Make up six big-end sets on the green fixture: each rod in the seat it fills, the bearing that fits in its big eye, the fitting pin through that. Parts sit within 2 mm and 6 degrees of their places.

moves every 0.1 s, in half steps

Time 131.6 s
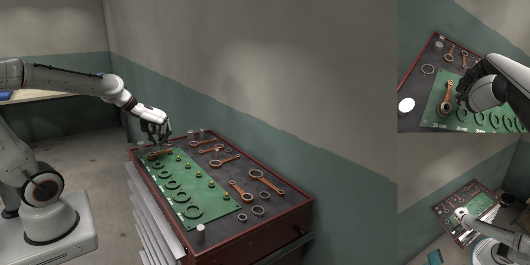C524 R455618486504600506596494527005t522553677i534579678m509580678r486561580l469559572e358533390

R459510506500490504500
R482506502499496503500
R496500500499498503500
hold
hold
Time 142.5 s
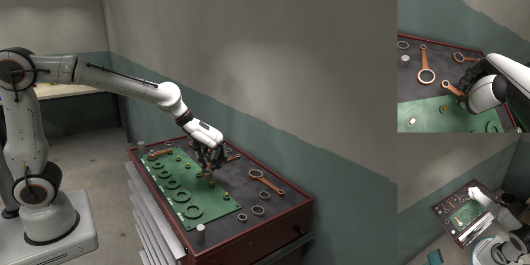C524 R509623448499600502598502481011t521551677i533583678m510584678r486560579l469559572e383529414

R424500552498544501500
R419500555498546501500
R420498557498546504500
R420500557499548506500
R418504558500548504500
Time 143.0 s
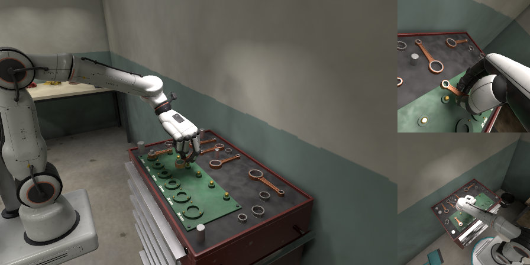C524 R488623462501600503580501441011t521551677i533583678m510584678r486560579l469559572e380529415

R418510558500546504500
R420512557500546504500
R431516548499540506500
R452514532499528506500
R475510516500516504500
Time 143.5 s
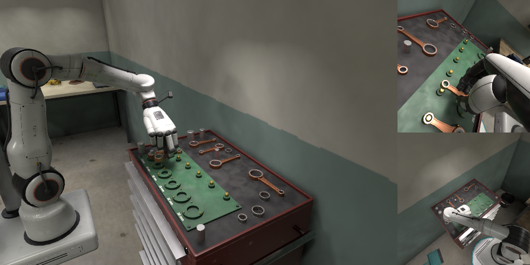C524 R469626475502600502552501415011t521551677i533583678m510584678r486560579l469559572e385530423

R489504505
hold
hold
hold
R501498497501500502500
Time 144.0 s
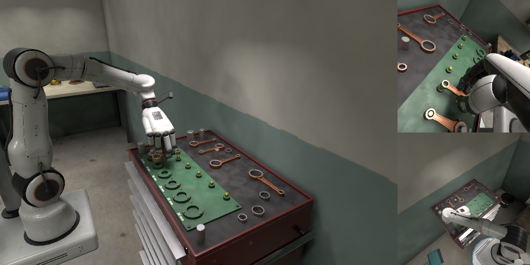C524 R468627476500600502550502414011t521551677i533583678m510584678r486560579l469559572e385530424

hold
R501502497498500501500
R501506497497500499500
R501508497
R501508497
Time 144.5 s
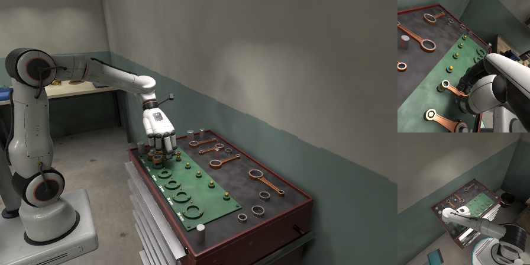C524 R468629476500600501550501413011t521551677i533583678m510584678r486560579l469559572e386530425

R499510498
R499510498
R499508498
R498508497
R498510497
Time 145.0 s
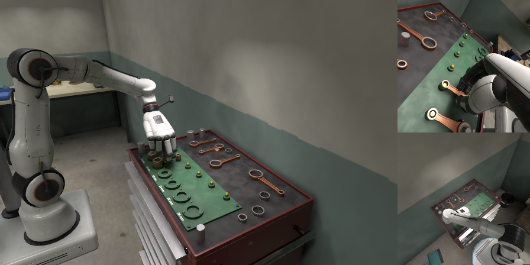C524 R468632476500600501550501413011t521551677i533583678m510584678r486560579l469559572e387531426

R501506497
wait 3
R499500498t502523492i499489496m498488495
Rt500504499i500498499m500498499
Rt500499500i500501500m500501500
Rt500499500i499501500m501501500
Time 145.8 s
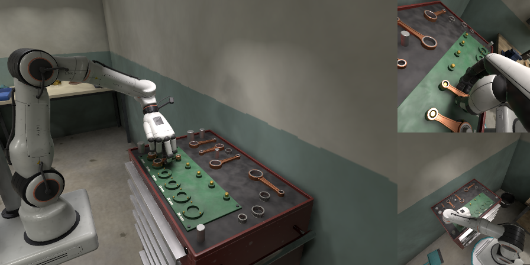C524 R468633476500600501550501413015t521549677i534585678m510586678r486560579l469559572e387531426

Rt500499500i499502500m500502500
Rt500498500i500502500m500502500
Rt500492500i500507500m499507500r500499502l501498503
Rm499505500r500499505l500498505
Rt500495500i500503500m499502500r500496507l501497508
Rr500498509
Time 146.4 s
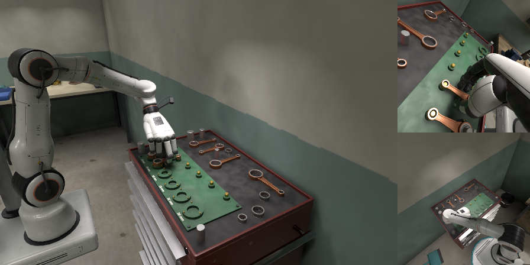C524 R468633476500600501550501413029t521541677i533592678m510592678r486558585l469557577e387531426

R501492497l500500504
R502478496500498500500r500501505l500500502
R509464488500490500500t500498500i501502500m500502500r500500503l500500502
R521460470500476500500r500500503l501500502
R534466453500464500500i500502500l501500502
